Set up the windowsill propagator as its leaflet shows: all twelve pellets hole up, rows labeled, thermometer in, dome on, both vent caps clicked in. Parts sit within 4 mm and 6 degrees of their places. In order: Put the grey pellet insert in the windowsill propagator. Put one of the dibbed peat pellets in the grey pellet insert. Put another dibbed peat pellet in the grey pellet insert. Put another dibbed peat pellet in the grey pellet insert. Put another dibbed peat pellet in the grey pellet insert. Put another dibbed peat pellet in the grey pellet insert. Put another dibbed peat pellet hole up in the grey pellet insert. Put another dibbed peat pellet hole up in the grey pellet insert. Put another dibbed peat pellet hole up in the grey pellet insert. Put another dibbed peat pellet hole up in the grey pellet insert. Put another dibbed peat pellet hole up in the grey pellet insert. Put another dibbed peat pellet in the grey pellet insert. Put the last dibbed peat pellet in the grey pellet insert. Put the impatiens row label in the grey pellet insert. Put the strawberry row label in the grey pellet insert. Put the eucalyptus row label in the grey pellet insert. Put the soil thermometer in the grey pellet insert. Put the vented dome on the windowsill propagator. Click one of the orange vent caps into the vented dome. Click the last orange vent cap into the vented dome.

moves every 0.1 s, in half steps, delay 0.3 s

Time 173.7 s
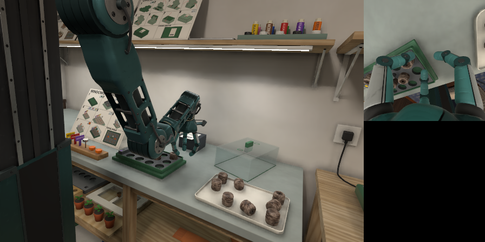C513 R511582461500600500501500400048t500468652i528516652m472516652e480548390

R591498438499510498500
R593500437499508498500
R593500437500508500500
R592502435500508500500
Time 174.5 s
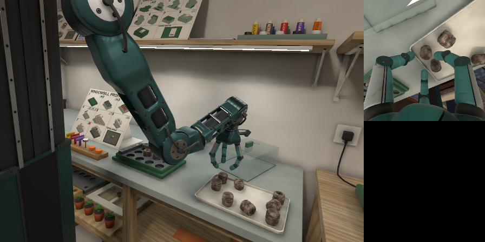C513 R549582435499600500488500401048t500468652i528516652m472516652e496545381

R591506438
R590510439499504498500
R586512441
R572512449
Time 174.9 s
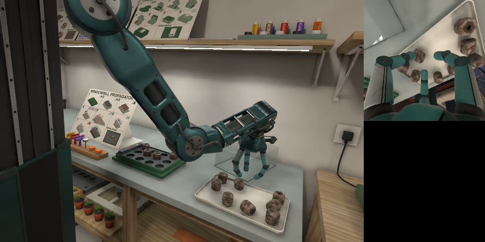C513 R568582422499600500483500401048t500468652i528516652m472516652e507540377

R556510461502502499500
R531508478
hold
R500500500499500498500
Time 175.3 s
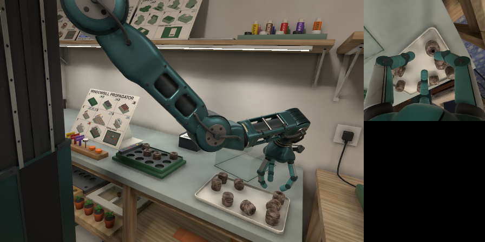C513 R586585410499600500481500402048t500468652i528516652m472516652e520530374

hold
hold
R501512502
R503526501
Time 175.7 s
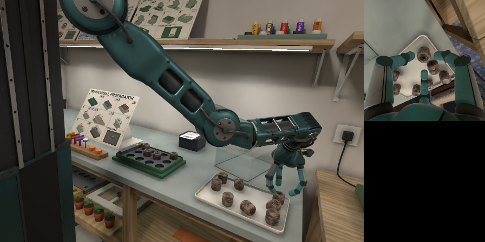C513 R590586407500600500480500402048t500468652i528516652m472516652e523527372

R503530501
R500526500
R500516500
hold
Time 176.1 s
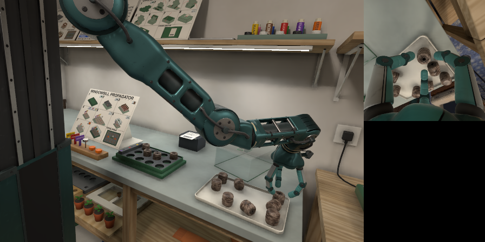C513 R590588407500600500480500402048t500468652i528516652m472516652e523527373

hold
Rt500502500i498499500m502499500
Rt500508500i493496500m507496500
Rt500501500i498499500m501499500
